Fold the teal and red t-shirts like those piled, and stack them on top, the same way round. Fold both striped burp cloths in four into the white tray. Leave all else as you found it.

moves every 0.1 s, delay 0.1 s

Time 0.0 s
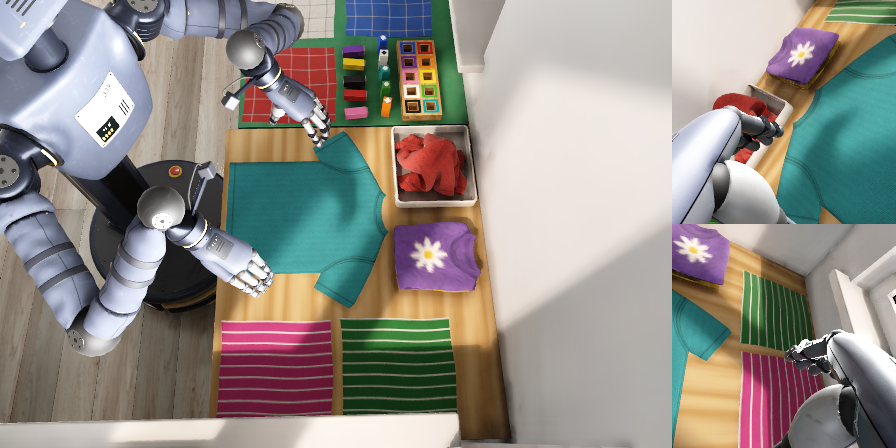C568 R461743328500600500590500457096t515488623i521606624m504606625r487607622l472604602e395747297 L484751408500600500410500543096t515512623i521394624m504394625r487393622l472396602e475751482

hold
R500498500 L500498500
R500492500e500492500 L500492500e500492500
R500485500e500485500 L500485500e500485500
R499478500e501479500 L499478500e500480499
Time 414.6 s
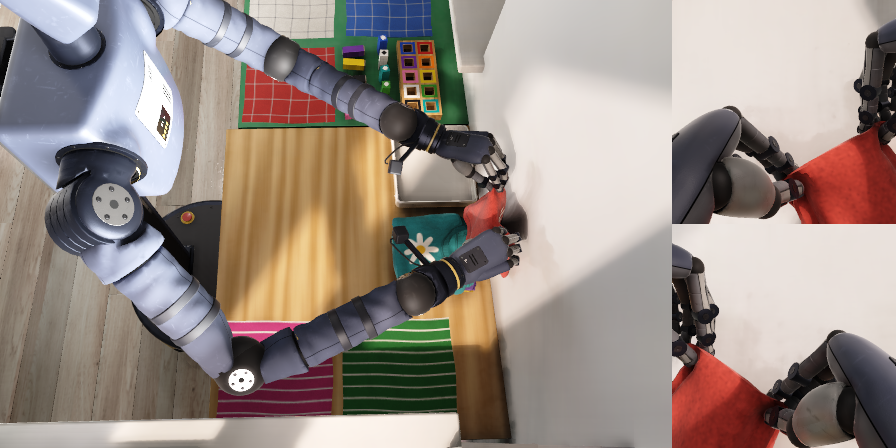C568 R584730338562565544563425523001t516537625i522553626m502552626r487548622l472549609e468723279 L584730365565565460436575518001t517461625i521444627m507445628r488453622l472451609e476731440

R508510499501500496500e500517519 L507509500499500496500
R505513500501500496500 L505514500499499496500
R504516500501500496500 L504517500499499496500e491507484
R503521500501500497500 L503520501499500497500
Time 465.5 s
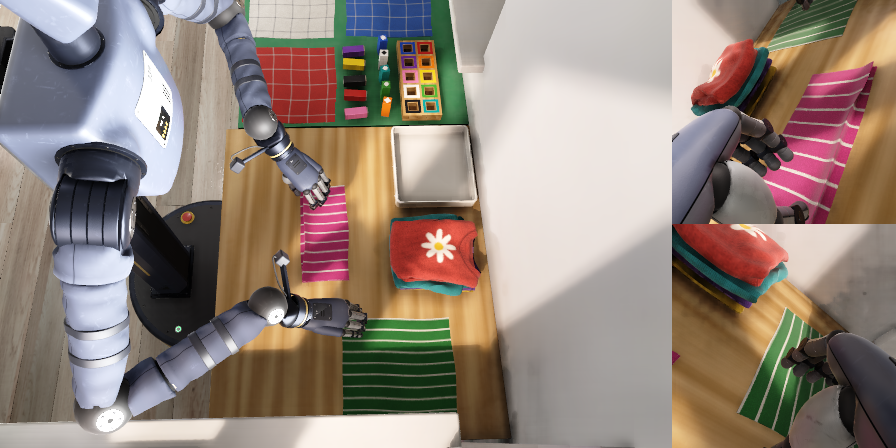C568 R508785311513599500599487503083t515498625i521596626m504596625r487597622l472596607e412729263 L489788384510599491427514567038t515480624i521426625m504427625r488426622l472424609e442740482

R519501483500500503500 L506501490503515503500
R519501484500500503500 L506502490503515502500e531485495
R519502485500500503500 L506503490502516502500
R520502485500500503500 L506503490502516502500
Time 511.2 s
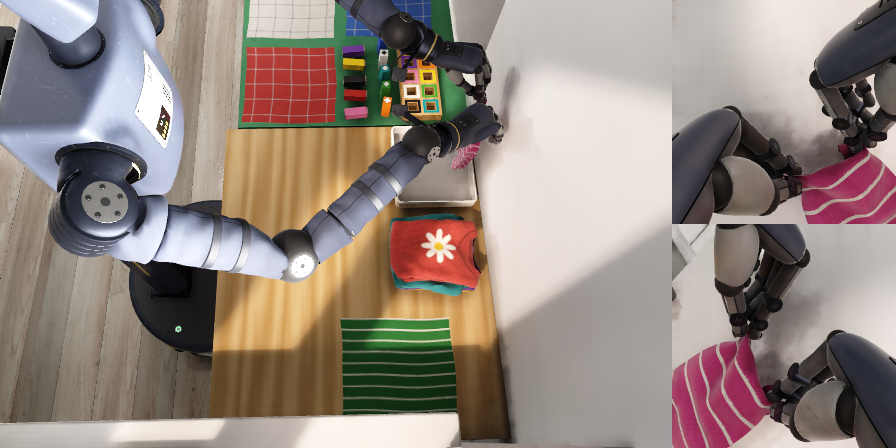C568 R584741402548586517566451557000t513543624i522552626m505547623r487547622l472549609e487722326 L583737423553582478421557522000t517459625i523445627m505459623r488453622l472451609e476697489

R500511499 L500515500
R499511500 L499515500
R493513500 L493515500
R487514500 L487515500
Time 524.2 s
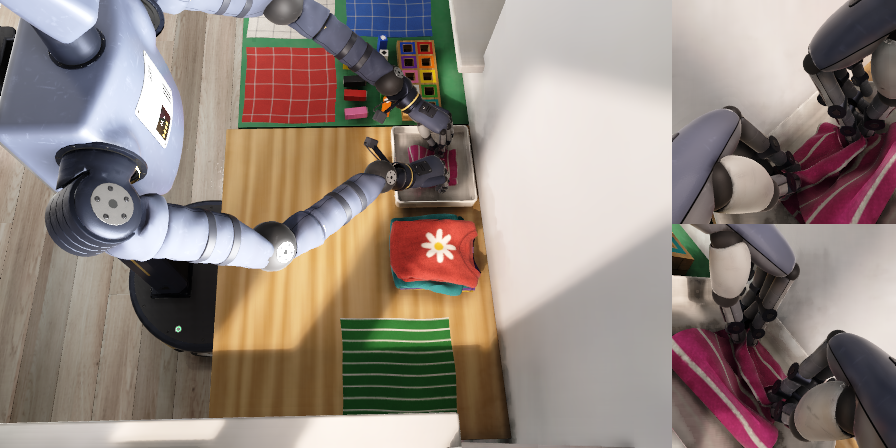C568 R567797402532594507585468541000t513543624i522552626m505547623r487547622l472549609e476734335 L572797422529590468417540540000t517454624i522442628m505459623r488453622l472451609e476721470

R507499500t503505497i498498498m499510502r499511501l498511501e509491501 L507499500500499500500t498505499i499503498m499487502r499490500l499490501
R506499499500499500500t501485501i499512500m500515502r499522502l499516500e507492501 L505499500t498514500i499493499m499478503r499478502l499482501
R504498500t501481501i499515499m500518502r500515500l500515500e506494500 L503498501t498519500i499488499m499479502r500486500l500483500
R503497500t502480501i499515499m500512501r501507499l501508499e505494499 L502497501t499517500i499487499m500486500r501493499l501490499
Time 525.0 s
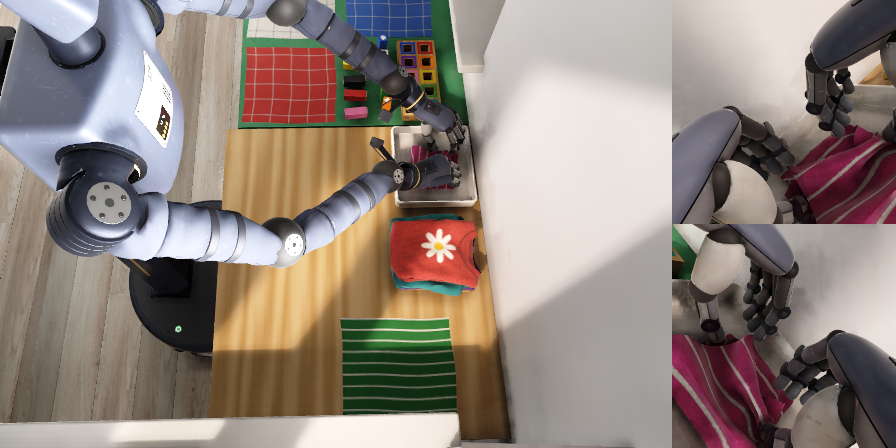C568 R570795401532594508584468543032t515521624i521569625m504568626r488568621l472570609e480730334 L575795423529590469417540538029t515476624i521431626m504432625r487432622l472429609e478719468

R499479495500496500500t499506501 L498479503500496500500
R498476494500495500500 L496476503500495500500
R496477494500495501500 L493477504500495500500
R491479493501496501500 L489479504500496501500
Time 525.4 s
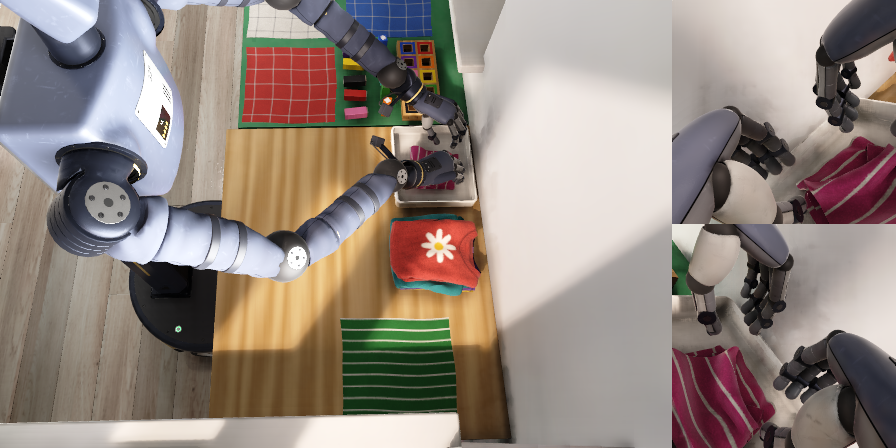C568 R570787400532594509582468548029t515524624i521569625m504568626r488569621l472570609e483728326 L574787424531590471415540533028t515475624i521432626m504432625r487431622l472429609e477715477

R485479492501496501500 L483480504500497501500
R479480491500497502500 L478480504500497502500
R474479491500497502500e498494469 L472481504500498502500
R473481491500497502500 L471482504500498502500
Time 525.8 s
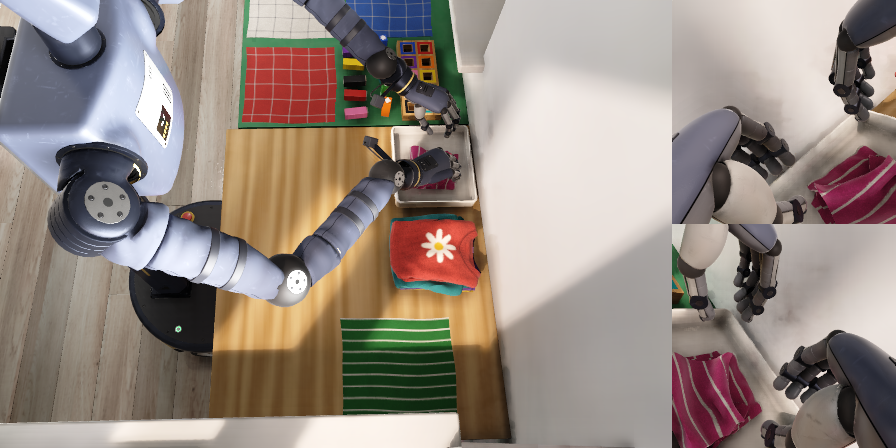C568 R564778396530595511580469552028t515525624i521569625m504568626r488569621l472570609e483726314 L568778426531591473412539528028t515475624i521432626m504432625r487431622l472429609e472709487

R483488494 L481489503
hold
hold
R501501500500500501500
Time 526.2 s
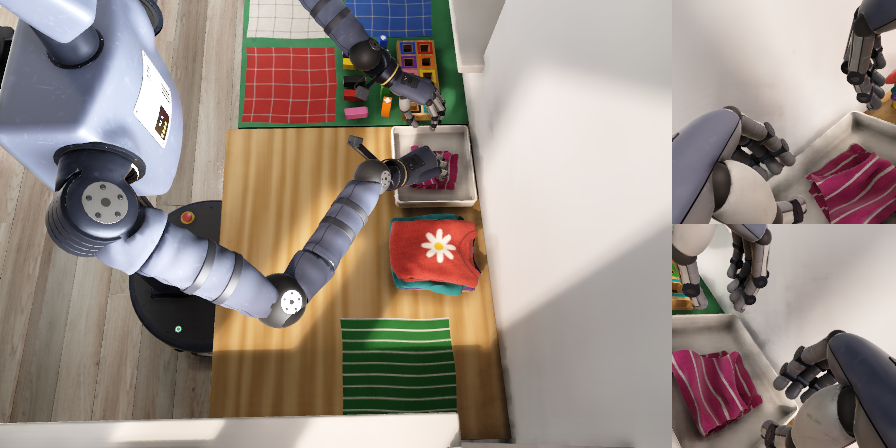C568 R556772394528595512579470554028t515525624i521569625m504568626r488569621l472570609e482725306 L559773427531591473411537526028t515475624i521432626m504432625r487431622l472429609e468705494

hold
hold
hold
hold
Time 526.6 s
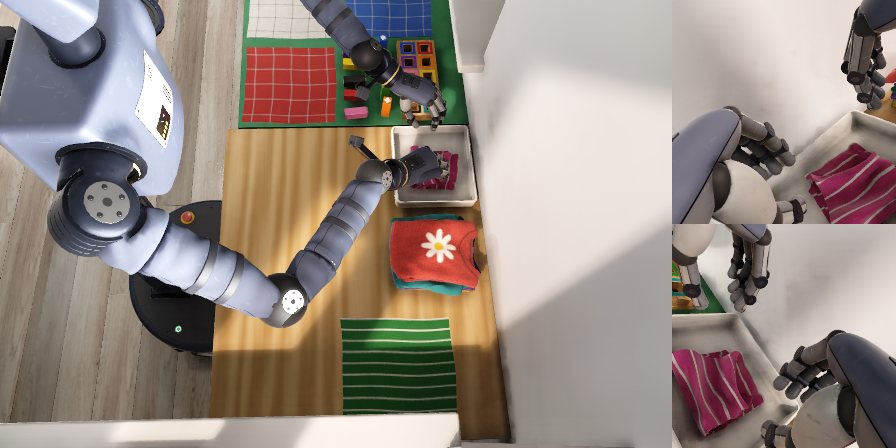C568 R557772394527595512579470554028t515525624i521569625m504568626r488569621l472570609e482724306 L560773427530591473411537527028t515475624i521432626m504432625r487431622l472429609e468705494

R501500500
R501500501
R501500501
hold
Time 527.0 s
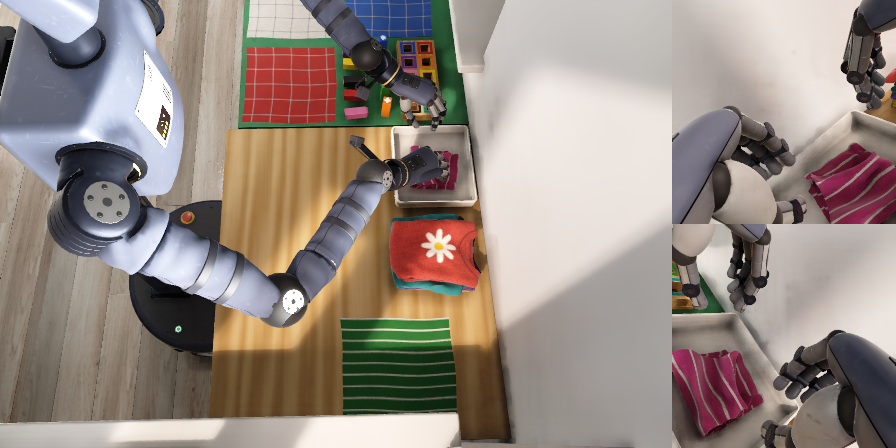C568 R557773394527595512579471554028t515525624i521569625m504568626r488569621l472570609e482724306 L560773427530591473411537527028t515475624i521432626m504432625r487431622l472429609e468705494

hold
hold
R498500499501500500500
R495499498502501501500e495505497
R492499497502502503500e491510496
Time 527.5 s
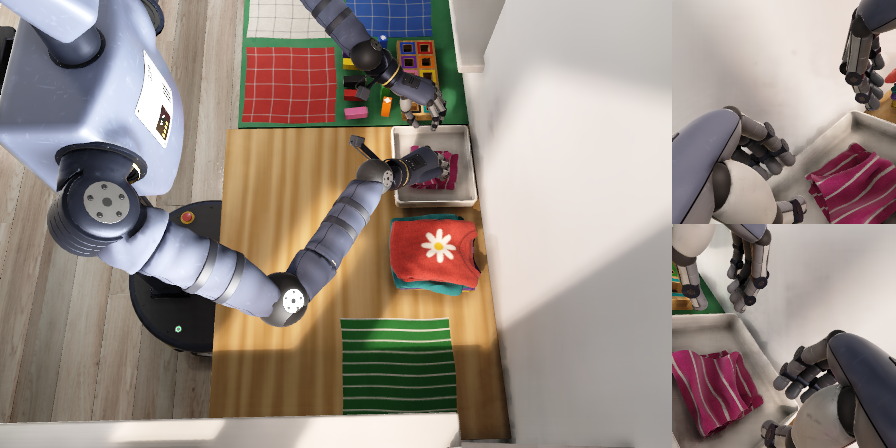C568 R557773394527595513579470554028t515525624i521569625m504568626r488569621l472570609e482725306 L560773427530591473411537527028t515475624i521432626m504432625r487431622l472429609e468705494

R489498494503502504500e487514495
R486497490504503504500e482517492
R484495484504504505500e476520490
R482494477504505506500e472522489
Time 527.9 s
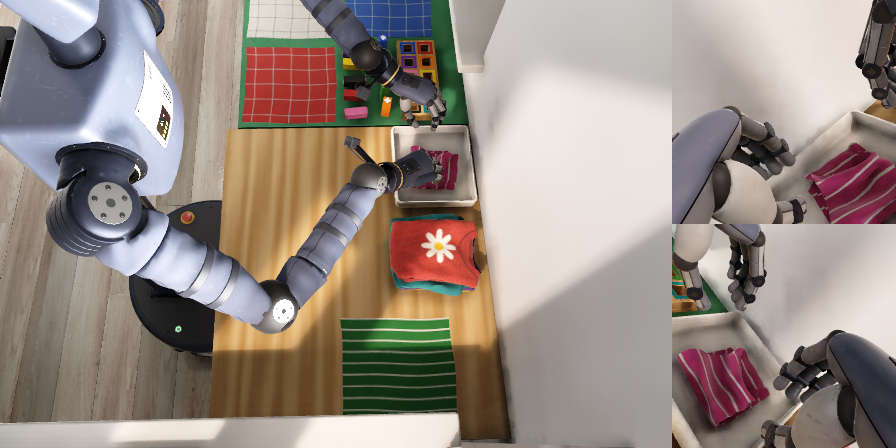C568 R552772392523596516582472550028t515525624i521569625m504568626r488569621l472570609e477730304 L560773427530591473411537527028t515475624i521432626m504432625r487431622l472429609e468705494

R481494470503505506500e467522487
R481494462502506505500e463521486
R480493455502506505500e460520486
R478493449500507504500e458518485
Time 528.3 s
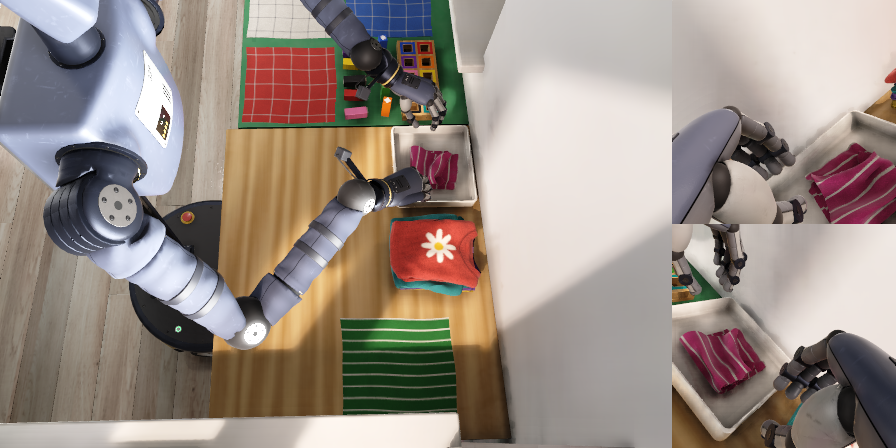C568 R544769379516597519588477542028t515525624i521569625m504568626r488569621l472570609e463739298 L560773427530591473411537527028t515475624i521432626m504432625r487431622l472429609e468705494

R476493445498507504500e458515485
R475493443497506503500e459511485
R474493444495505503500e460507486
R474494446494505503500e463504488
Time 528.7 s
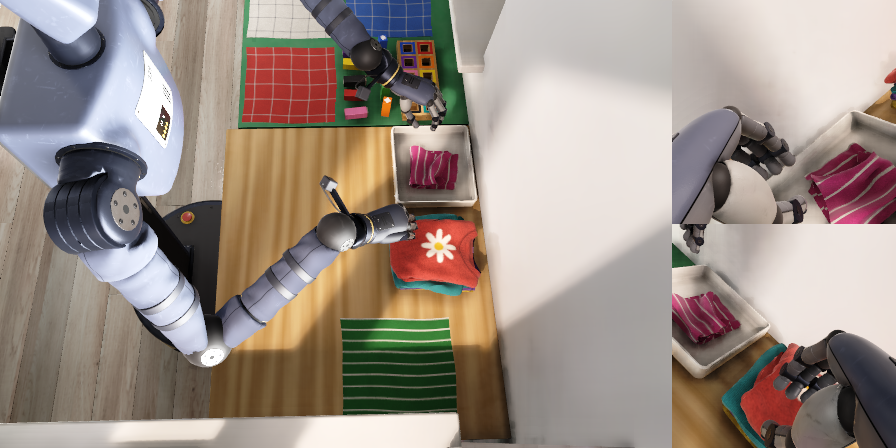C568 R534766356513598517593482533028t515525624i521569625m504568626r488569621l472570609e445746291 L560773427530591473411537527028t515475624i521432626m504432625r487431622l472429609e468705494

R475494452494504502500e467502489
R477494459494503502500e473501490
R480494468494502502500e479499493
R485496477495502501500e485499495
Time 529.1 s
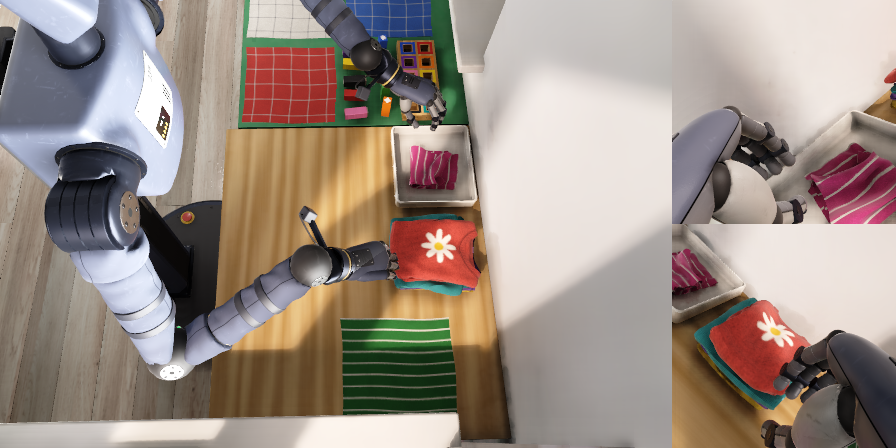C568 R523763334511599508595487528028t515525624i521569625m504568626r488569621l472570609e430747286 L560773427530591473411537527028t515475624i521432626m504432625r487431622l472429609e468705494

R491497486e491499497
R496499494
R500500499499500501500
hold
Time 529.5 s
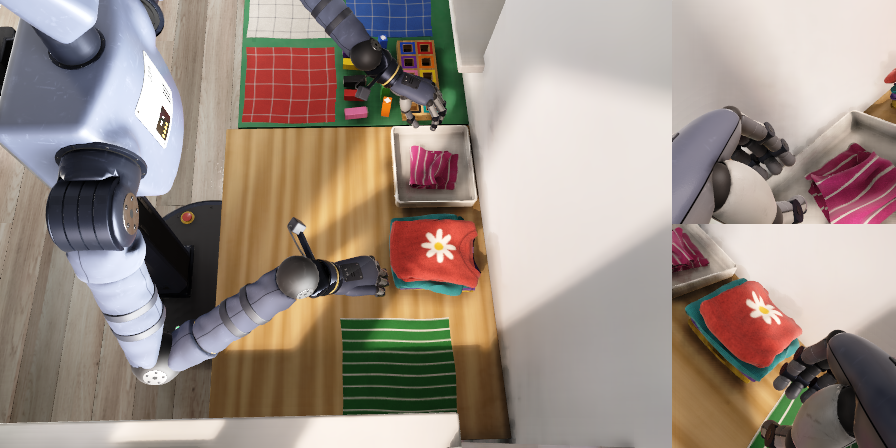C568 R519762327511599504596489527028t515525624i521569625m504568626r488569621l472570609e425747285 L560773427530591473411537527028t515475624i521432626m504432625r487431622l472429609e468705494

hold
R507509481500502501500t500499500i500501500m500502500r500501500l500502500
R515519462499503503500t500490500i500510500m500510500r500510500l501509500
R518524456499503504500t500482500i500518500m500518500r500513501l500518500
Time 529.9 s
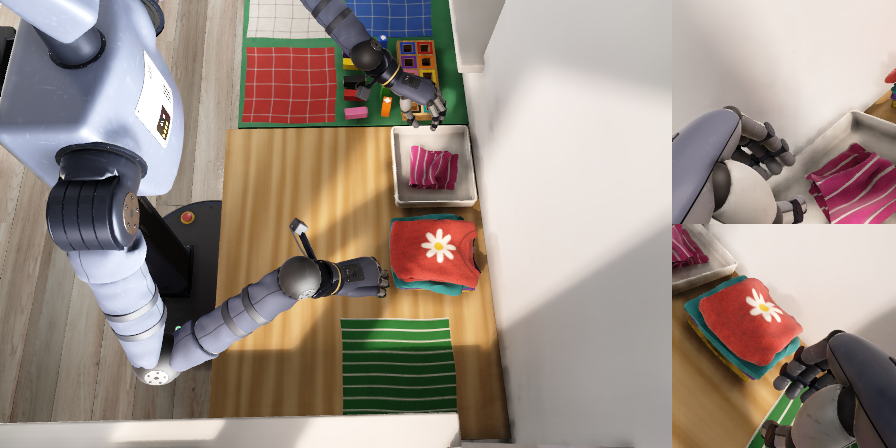C568 R520763324509600502596490526028t515525624i521569625m504568626r488569621l472571609e425746284 L560773427530591473411537527028t515475624i521432626m504432625r487431622l472429609e468705494

R518523459500503503500t500476500i500524500m500524500r500520501l500522498
R516522464500503502500t500482500i500518500r500517500l500516497
R514522470499503502500m500510499r500513499
R513523473499503502500
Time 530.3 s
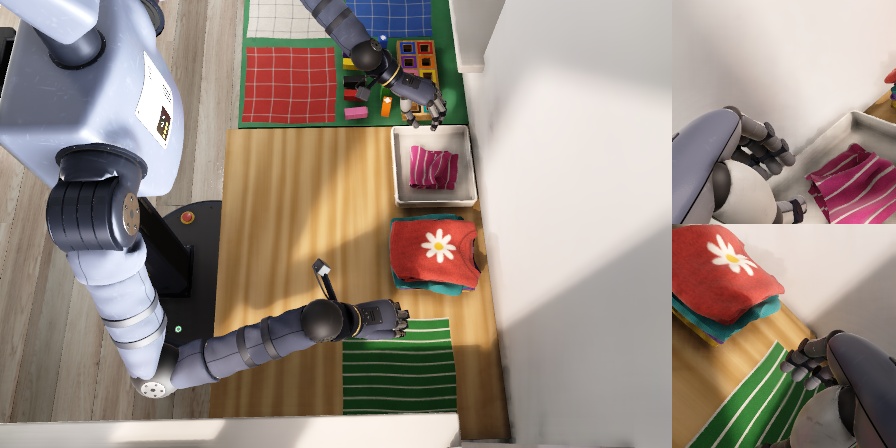C568 R528773306504600502597496522077t515501625i521594626m504593626r488591622l472595607e427743279 L560773427530591473411537527028t515475624i521432626m504432625r487431622l472429609e468705494

R513523476499502501500
R512523478499502501500l500501500
R511523481
R510523485500501501500
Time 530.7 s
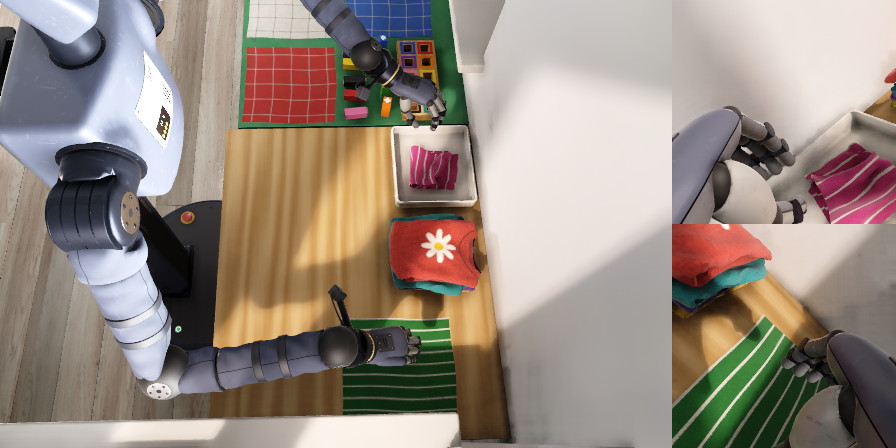C568 R534784296501600500598499519083t515498625i521596626m504596625r488597621l472597606e431742278 L560773427530591473411537527028t515475624i521432626m504432625r487431622l472429609e468705494

R509521488500501501500
R505513492
hold
hold
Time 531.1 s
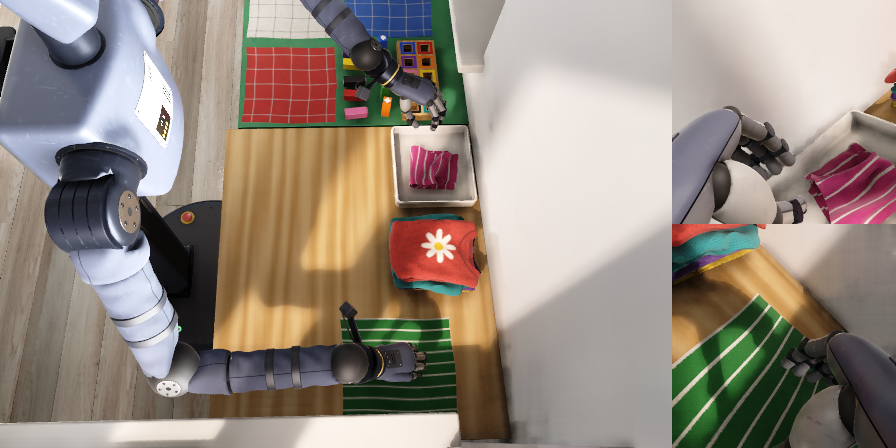C568 R537792290500600500598500518083t515498625i521596626m504596625r488597621l473596607e434742279 L560773427530591473411537527028t515475624i521432626m504432625r487431622l472429609e468705494

hold
hold
hold
L506506488504498504500t500508500i500492500m500491500r500492500l500492500e519489486
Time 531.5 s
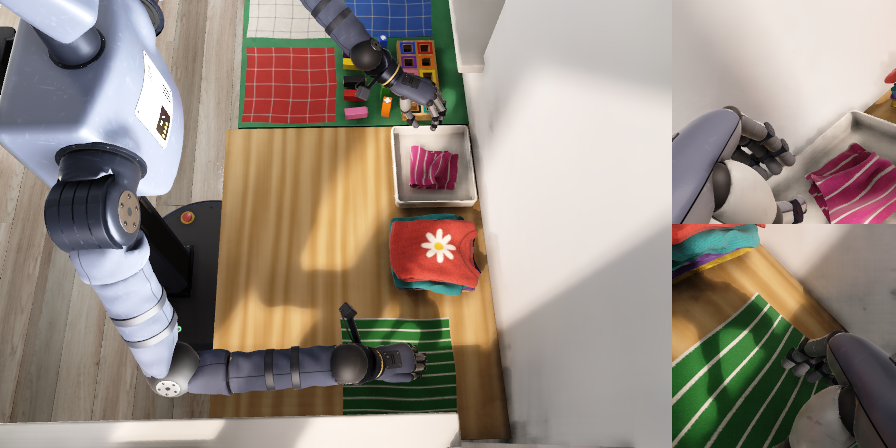C568 R537792290500600500598500518083t515498625i521596626m504596625r488597621l473596607e434742279 L560773427530591473411537527028t515475624i521432626m504432625r487431622l472429609e468705494

L511511476507496508500e535482471
L514513472509496509500t500507500e536484464
L512515475509497509500e531486463
L509515479508497509500
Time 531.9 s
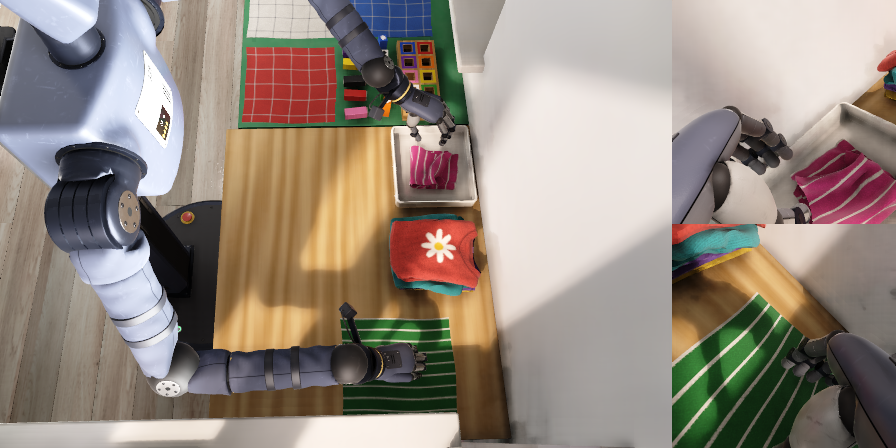C568 R537792290500600500598500518083t515498625i521596626m504596625r488597621l473596607e434742279 L564778418521596483406525525044t515482624i521424626m504423625r487423622l472421609e479700484

L507515483507497509500
R500499501 L506517484507498509500
L506517485507499508500
L505517488506499507500
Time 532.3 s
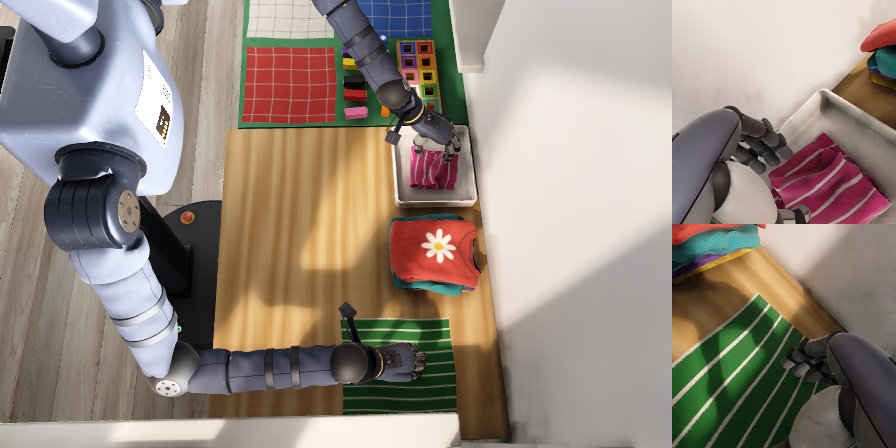C568 R537792290500600500598500518083t515498625i521596626m504596625r488597621l473596607e434742279 L567786411508599494403509524045t515483624i521424626m504423625r487423622l472421609e489696468

L503517492505499505500
L499516496503499503500
L496515499
L494513501
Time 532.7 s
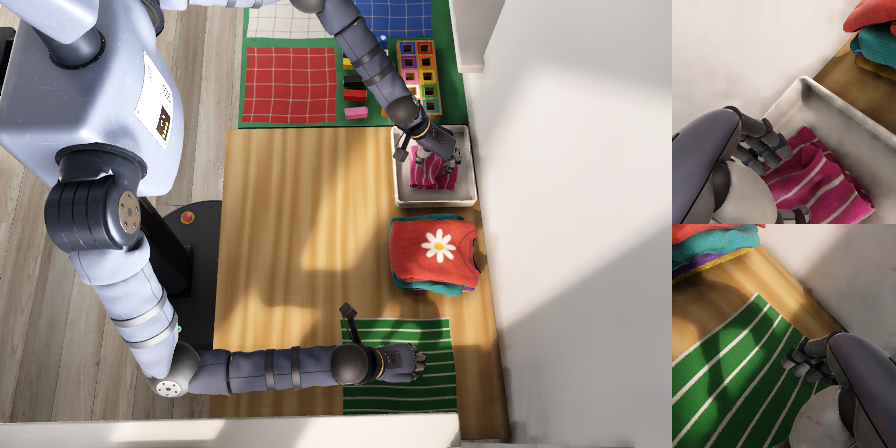C568 R537792290500600500598500518083t515498625i521596626m504596625r488597621l473596607e434742279 L567793409501600500403501523045t515483624i521424626m504423625r487423622l472421609e493698457

L494511501
L494509501
L495506500
L496504500
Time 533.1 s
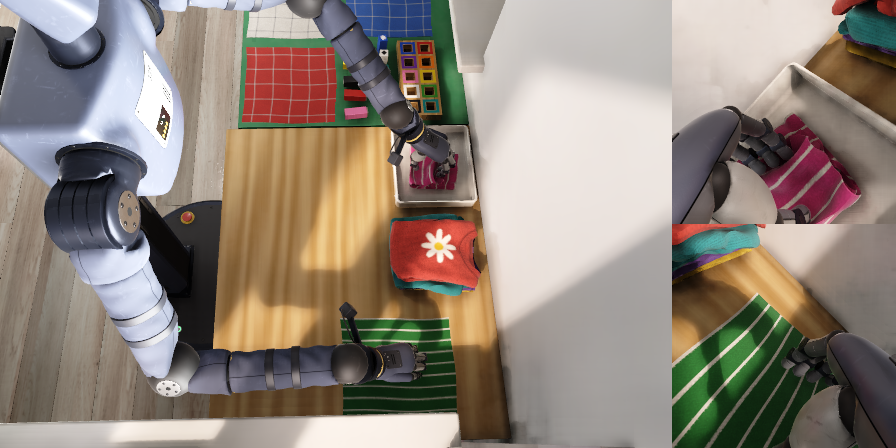C568 R537792290500600500598500518083t515498625i521596626m504596625r488597621l473596607e434742279 L565797409501600500403501523045t515483624i521424626m504423625r487423622l472421609e491701457

L497503501
L498501501
hold
hold
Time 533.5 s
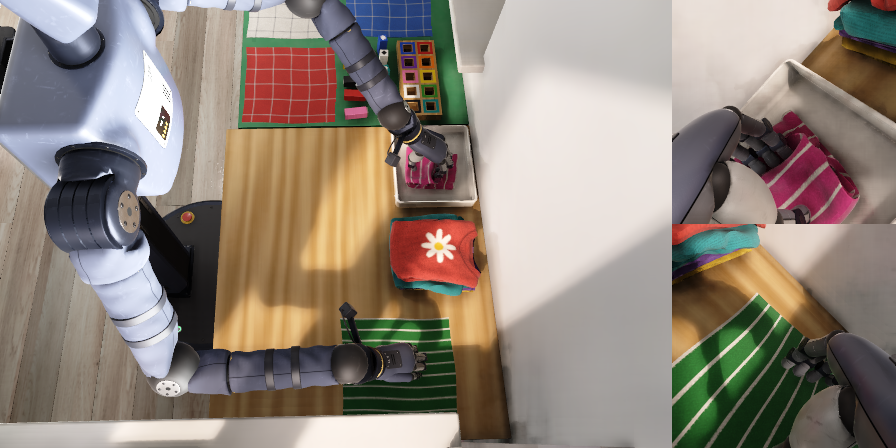C568 R537792290500600500598500518083t515498625i521596626m504596625r488597621l473596607e434742279 L564798409502600500403502523045t515483624i521423626m504423625r487423622l472421609e491702457

hold
L501501500t500508500i500491499m500492500r500492500l500491500
L503501499t500517500i500480499m500484500r500485500l500484498
L503500499t500523500i500473498m500480500r500482500l500483496
L503500499t500521499i500482499m500483500r500486499
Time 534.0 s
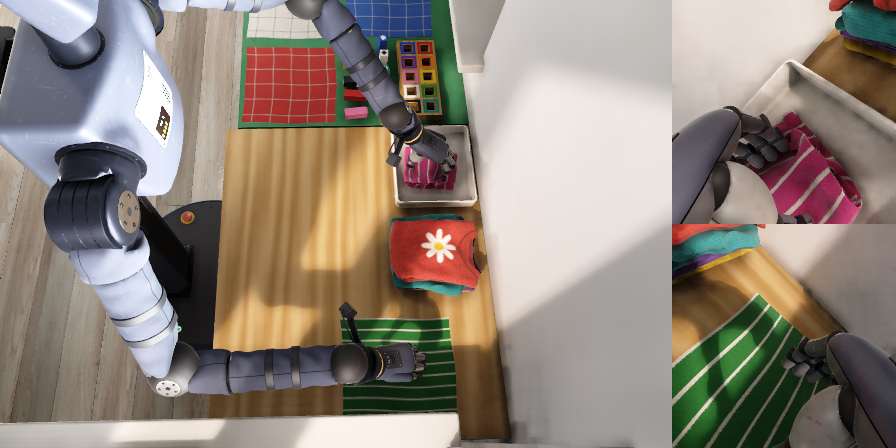C568 R537792290500600500598500518083t515498625i521596626m504596625r488597621l473596607e434742279 L564798409502600500403502523069t515494625i521409625m504411625r487412622l472408608e491702457

L504500499t501514498i500496500m500491500
L504500499i500504501m500499500r500497500
L503500500t500496501i500506501m500502500r500504500l500503501
L503500500t500487503i500506501m500504500
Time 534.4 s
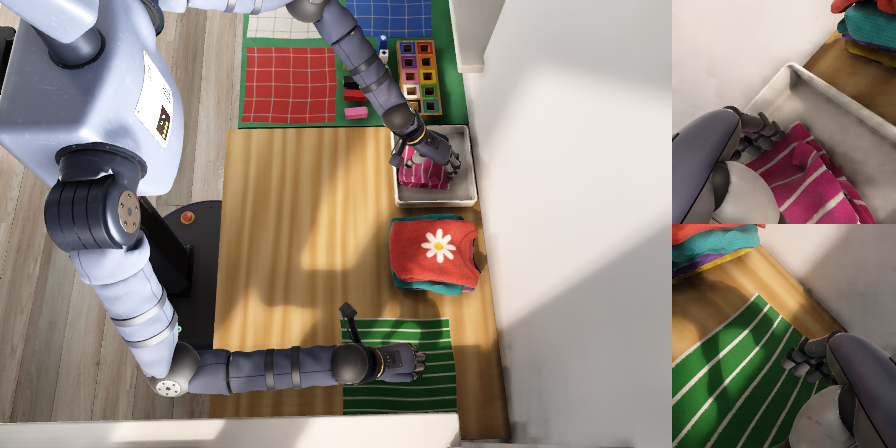C568 R537792290500600500598500518083t515498625i521596626m504596625r488597621l473596607e434742279 L566798408501600500403501523096t515512623i521400625m504400625r487401622l472402606e491702455

L503500499t500482503i500507501m500505500r500504500l500503501
L504500499t500487502r500502500e498504499
L504500499t500494500r500502500l500502501
L504501500t500500499r500503500
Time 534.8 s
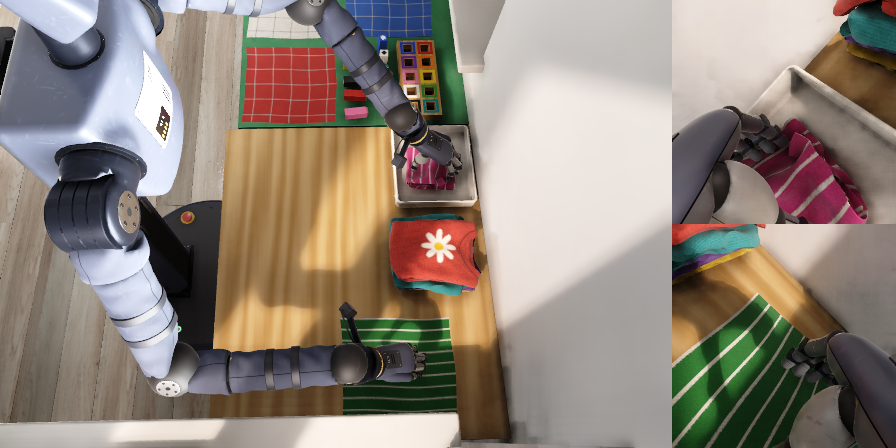C568 R537792290500600500598500518083t515498625i521596626m504596625r488597621l473596607e434742279 L567798408501600500403501523075t515496626i521407626m504405625r487407621l472406607e491703454

L504501499t500502499i500499500l500502501
L503500500m500501500r500503500l500502501
L503498500t500501500l501502501
L502496500t500501500
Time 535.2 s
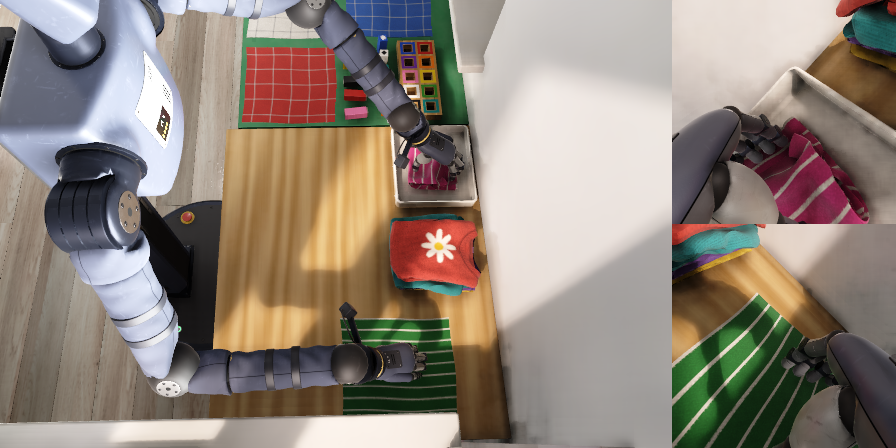C568 R537792290500600500598500518083t515498625i521596626m504596625r488597621l473596607e434742279 L569798408501600500403501523077t515498625i521407626m504406625r487410621l472408608e491704453

L500490500500500499500t500502500
L499484502499500498500
L498481503499500497500t500505499i500495499m500496500r500491500l499492497
L497481503499500497500
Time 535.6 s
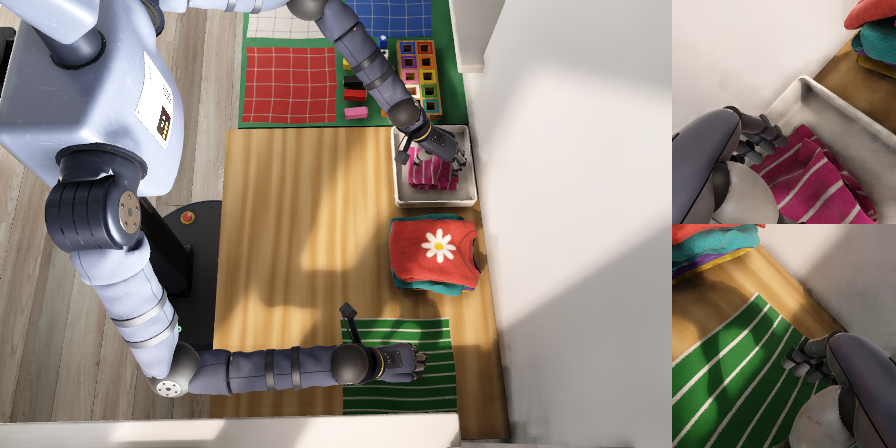C568 R537792290500600500598500518083t515498625i521596626m504596625r488597621l473596607e434742279 L569793408503600499403503523079t515500625i521407626m504406625r487410621l473409608e492701455

L495480504499500497500r500493500
L491480506499500497500t500502500
L486480507499500496500e494489526
L483479509499500495500
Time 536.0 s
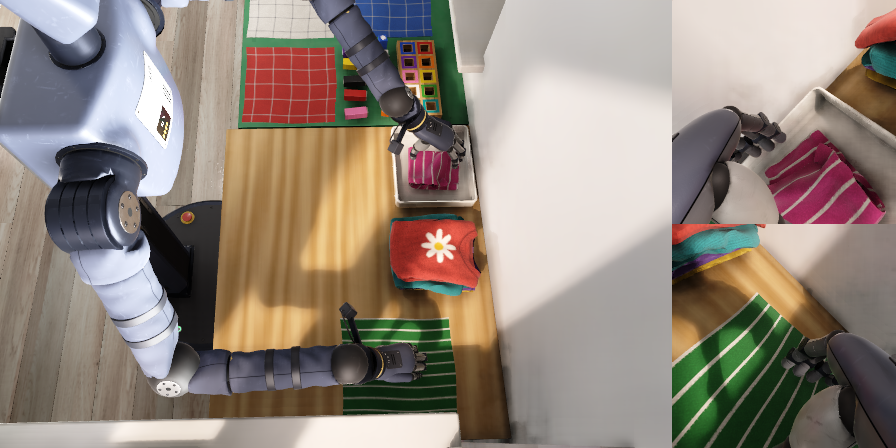C568 R537792290500600500598500518083t515498625i521596626m504596625r488597621l473596607e434742279 L566785410508600498403509523088t515505624i521402625m504402625r487401622l472402606e490697465

L479479510499500494500
L478480510498500495500
L486488507499500497500
L495496503
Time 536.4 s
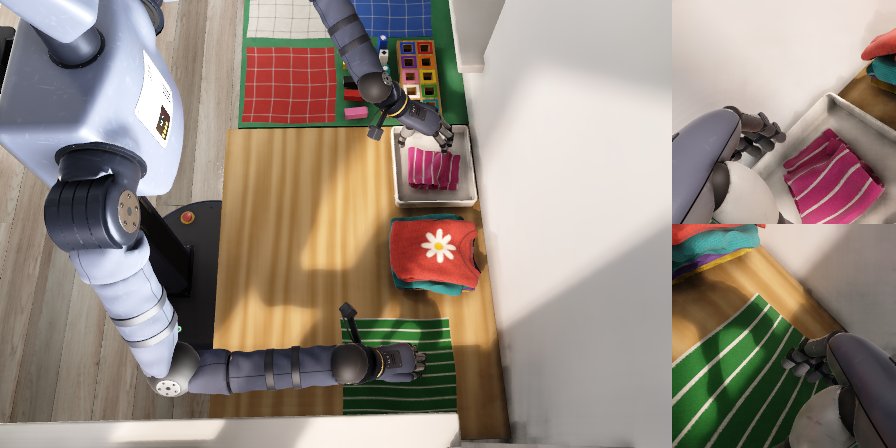C568 R537792290500600500598500518083t515498625i521596626m504596625r488597621l473596607e434742279 L558776414517599496404517522088t515505624i521402625m504402625r487401622l472402606e485694478

hold
hold
hold
hold
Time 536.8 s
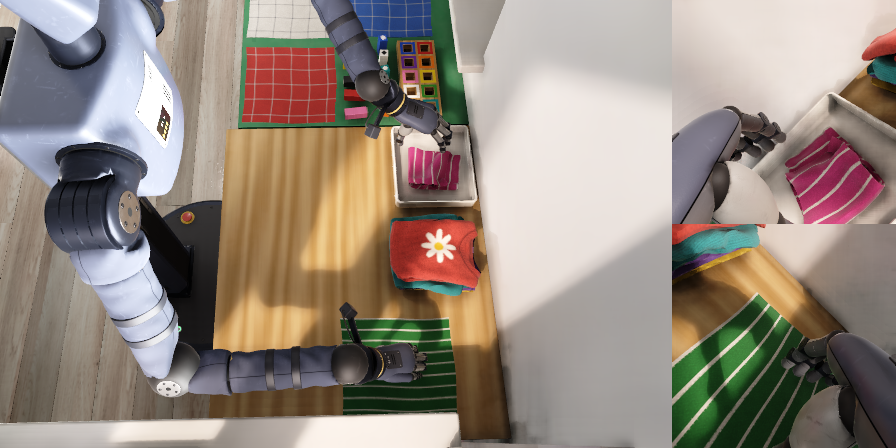C568 R537792290500600500598500518083t515498625i521596626m504596625r488597621l473596607e434742279 L558776414517599497404517522088t515505624i521402625m504402625r487401622l472402606e484694480

L506508496501499505500t500491500i500509500m500508500r500508500l500505502
L512516492502497509500t500496501i500503501m500501500r500507500l500504502
L514518490502496510500t500486501i500508501m500504500r500506500l500504502
L513517491502497509500t500497500i500504500m500505500r500504500l500504501e514498469
